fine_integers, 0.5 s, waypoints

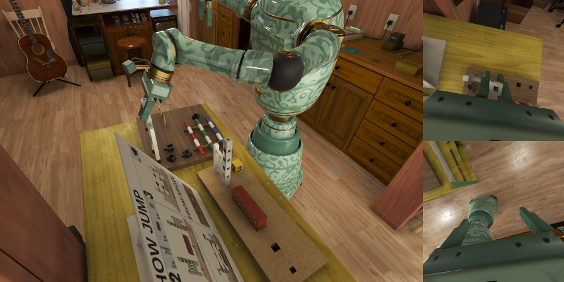R 337 -237 286, 0 0 -100, 0 -100 0, 110. L 684 256 170, 48 2 -88, 6 -100 0, 16. Base. Camera 675 860 559, -24 -72 -65, -95 32 -1
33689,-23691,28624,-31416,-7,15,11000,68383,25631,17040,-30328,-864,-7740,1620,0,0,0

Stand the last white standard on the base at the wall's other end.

33669,-23688,28631,-31415,-7,4,11000,64628,32922,30958,-30258,-1163,-7721,121,-9,-10,-1
